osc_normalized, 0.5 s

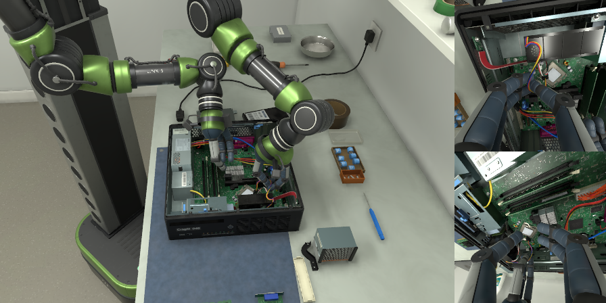R 431 67 906, 34 -3 -94, -44 88 -19, 23, tips 0 -20 145, 12 19 147, -12 19 147. L 557 99 883, 0 -1 -100, -84 -54 0, 0, tips 0 3 146, 12 -3 147, -12 -3 147. Camera 854 -419 1578, -46 54 -70, 76 65 0

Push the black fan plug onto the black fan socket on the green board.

[0.000, 0.000, 0.000, 0.000, 0.000, 0.000, 0.64, 0.000, 0.000, 0.000, 0.000, 0.000, 0.000, 0.000, 0.000, 0.000, -0.009, -0.011, 0.105, 0.100, 0.150, 0.088, 1.00, 0.000, 0.000, 0.000, 0.000, 0.000, 0.000, 0.000, 0.000, 0.000]
